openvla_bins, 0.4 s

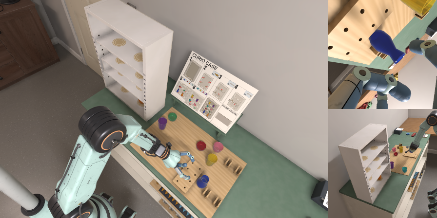R 111 299 962, 69 58 44, 66 -25 -71, 70, tips 0 28 102, 44 26 147, -44 25 146. Base. Camera 1071, 7 -57 -82

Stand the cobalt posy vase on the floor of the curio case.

144 156 143 128 132 135 126 128 128 128 128 128 128 128 128 128 128 128 128
